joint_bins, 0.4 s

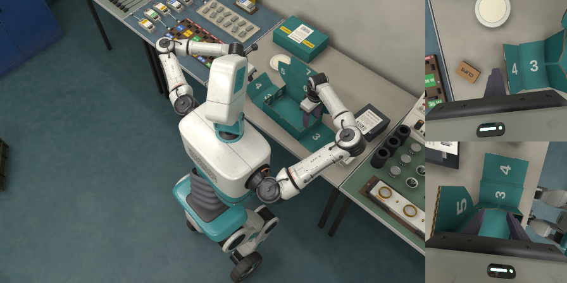R joints 114 18 -109 90 -68 80 -26, 467 -58 80, 2 -1 -100, -100 -3 -2, 62. L joints 109 72 -107 121 -99 76 -129, 452 320 39, 31 0 -95, 1 -100 0, 0. Torso joints 260. Base. Camera -377 -614 1556, 27 44 -86, 77 -63 -9

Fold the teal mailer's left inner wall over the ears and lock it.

128 128 128 128 128 128 128 121 134 126 120 128 131 124 129 80 129 128 128 128
